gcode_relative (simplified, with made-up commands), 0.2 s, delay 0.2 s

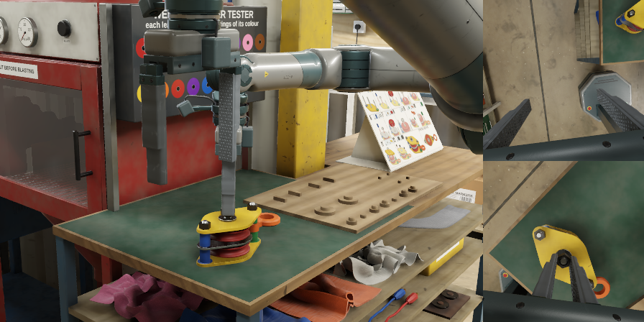R 591 100 99, 0 0 -100, 57 -82 0, 23. L 408 419 282, 0 0 -100, 0 -100 0, 128. Base. Camera -68 985 474, 56 -79 -25, -81 -58 2

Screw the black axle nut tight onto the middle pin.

T1 G91 G1 X-0.3 Y-0.3 Z0.0 A-0.1 B0.0 C-14.5 S14.1
